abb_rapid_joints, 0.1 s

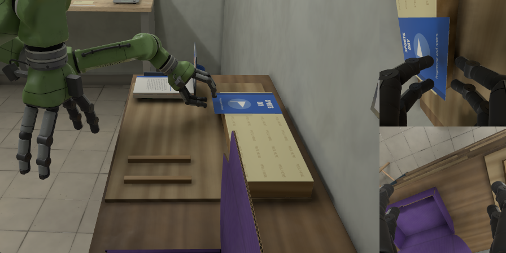R joints -11 19 89 8 67 -156 -12, 568 -105 266, 0 0 -100, 0 100 0, 126, tips 18 -74 147, 18 74 147, -18 74 147, -18 -74 147. L joints 35 0 49 50 29 -59 -1, 637 527 85, 71 28 -65, -60 -24 -76, 28, tips 19 24 147, 18 -20 147, -18 -20 146, -18 20 147. Torso joints 765. Base. Camera 969 -575 644, -29 81 -50, 94 34 2
T_ROB_R: MoveAbsJ [-10.7,18.9,88.9,8.2,67.0,-156.2,-12.2], vmax, fine, tool0;
T_ROB_R: g_MoveTo 126.1;
T_ROB_R: Set_thumb [18.4,-73.8,146.7];
T_ROB_R: Set_index [18.4,73.7,146.7];
T_ROB_R: Set_middle [-18.4,73.7,146.7];
T_ROB_R: Set_ring [-18.4,-73.7,146.7];
T_ROB_L: MoveAbsJ [34.5,-0.4,49.0,50.0,28.6,-58.8,-0.9], vmax, fine, tool0;
T_ROB_L: g_MoveTo 27.9;
T_ROB_L: Set_thumb [18.6,23.7,146.7];
T_ROB_L: Set_index [18.4,-20.2,146.8];
T_ROB_L: Set_middle [-18.4,-20.0,146.5];
T_ROB_L: Set_ring [-18.4,19.9,146.7];
Set_torso [765.0];
Set_base [0.0,0.0,0.0];

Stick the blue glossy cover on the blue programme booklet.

T_ROB_R: MoveAbsJ [-10.7,18.8,89.0,8.1,67.1,-156.2,-12.2], vmax, fine, tool0;
T_ROB_L: MoveAbsJ [34.3,1.7,46.7,48.2,27.9,-55.9,-1.8], vmax, fine, tool0;
T_ROB_L: g_MoveTo 20.0;
T_ROB_L: Set_thumb [18.6,22.7,146.7];
T_ROB_L: Set_index [18.4,-19.2,146.8];
T_ROB_L: Set_middle [-18.4,-19.0,146.5];
T_ROB_L: Set_ring [-18.4,19.9,145.7];
Set_base [-0.1,0.0,0.0];
